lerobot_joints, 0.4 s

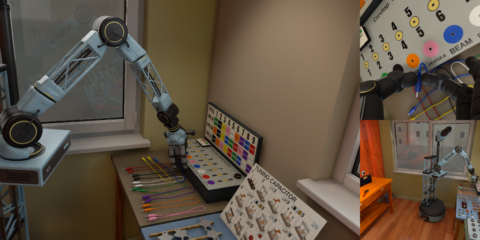R joints -33 40 -5 109 66 9 73, 712 389 880, 36 30 -88, -22 -89 -40, 4, tips 0 -16 158, 30 94 177, 0 12 160, -30 93 177. Torso joints 500. Base. Camera 609 -1118 1631, 4 93 -35, 100 -2 8
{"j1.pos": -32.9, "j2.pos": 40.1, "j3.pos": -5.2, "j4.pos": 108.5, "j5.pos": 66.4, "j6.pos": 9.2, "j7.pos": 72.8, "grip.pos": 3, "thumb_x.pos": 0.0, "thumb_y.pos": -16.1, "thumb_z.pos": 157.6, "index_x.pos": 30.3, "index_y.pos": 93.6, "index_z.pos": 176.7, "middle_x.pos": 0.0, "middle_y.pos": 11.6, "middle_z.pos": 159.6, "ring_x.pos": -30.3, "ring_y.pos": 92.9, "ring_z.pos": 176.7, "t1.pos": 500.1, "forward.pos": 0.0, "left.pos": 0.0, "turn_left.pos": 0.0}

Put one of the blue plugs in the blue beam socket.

{"j1.pos": -24.0, "j2.pos": 40.1, "j3.pos": 9.7, "j4.pos": 112.0, "j5.pos": 61.3, "j6.pos": -13.3, "j7.pos": 72.3, "grip.pos": 0, "thumb_x.pos": 0.0, "thumb_y.pos": -8.2, "thumb_z.pos": 153.6, "index_x.pos": 30.3, "index_y.pos": 94.1, "index_z.pos": 176.6, "middle_x.pos": 0.0, "middle_y.pos": -1.4, "middle_z.pos": 151.6, "ring_x.pos": -30.3, "ring_y.pos": 94.0, "ring_z.pos": 176.5, "t1.pos": 500.9, "forward.pos": 0.0, "left.pos": 0.0, "turn_left.pos": 0.0}
